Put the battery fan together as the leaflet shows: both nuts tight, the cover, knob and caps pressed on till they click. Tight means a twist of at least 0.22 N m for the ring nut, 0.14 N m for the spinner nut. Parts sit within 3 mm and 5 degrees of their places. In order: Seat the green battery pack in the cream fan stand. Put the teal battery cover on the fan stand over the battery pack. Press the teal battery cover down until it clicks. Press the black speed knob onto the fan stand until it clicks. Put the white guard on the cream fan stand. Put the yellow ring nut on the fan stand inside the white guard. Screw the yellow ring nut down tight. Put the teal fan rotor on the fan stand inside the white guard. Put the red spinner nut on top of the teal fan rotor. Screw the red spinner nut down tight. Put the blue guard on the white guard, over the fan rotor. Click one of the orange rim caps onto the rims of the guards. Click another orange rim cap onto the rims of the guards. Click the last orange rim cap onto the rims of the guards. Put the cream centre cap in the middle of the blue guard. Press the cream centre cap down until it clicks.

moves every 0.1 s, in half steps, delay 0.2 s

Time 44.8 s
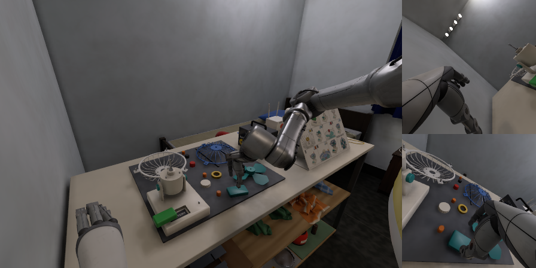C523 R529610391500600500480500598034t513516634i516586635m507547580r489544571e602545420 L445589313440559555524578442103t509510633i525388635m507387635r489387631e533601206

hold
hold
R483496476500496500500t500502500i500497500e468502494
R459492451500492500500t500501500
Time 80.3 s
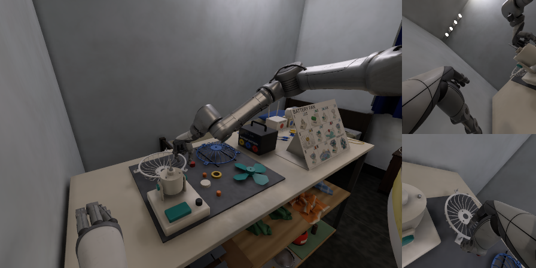C523 R479604415500600500412500548020t514525635i517577636m506546581r489543571e584523423 L445589313440559555524578442103t509510633i525388635m507387635r489387631e533601206

Rt495471498i508528498m499558547
Rt497480497i506519497m501559529
Ri504508498m501536507
Rm501515500
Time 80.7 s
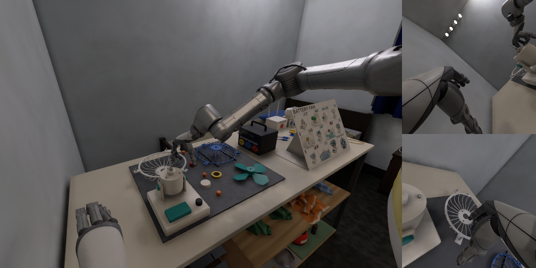C523 R479604415500600500412500548094t509494634i524610635m505598635r489543571e584523423 L445589313440559555524578442103t509510633i525388635m507387635r489387631e533601206

hold
R501500497t500502500i501500500m501497500
R501508497t501506501i500497500m500491500
R501514497t501509501i500494500m500489500
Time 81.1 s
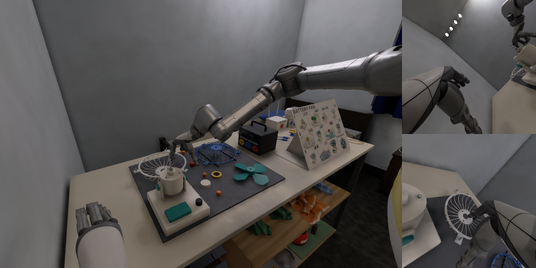C523 R479604415500600500412500548103t509491633i526610636m507611635r489543571e583523423 L445589313440559555524578442103t509510633i525388635m507387635r489387631e533601206

R501512497t502510500i500492499m500489500
Rt502510500m500489500
Rt501509500i500494499m500489500
Rt501509500i500493500m500490500
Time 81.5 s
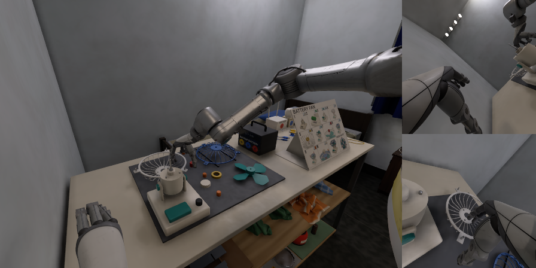C523 R479607415500600500412500548078t511504634i526600635m507596635r489543571e583525422 L445589313440559555524578442103t509510633i525388635m507387635r489387631e533601206

Rt502510500i500491500m500495500
Rt502509500i500490500m500495500
Rt500503500i500490500m500496500
Rt500502500i500495500
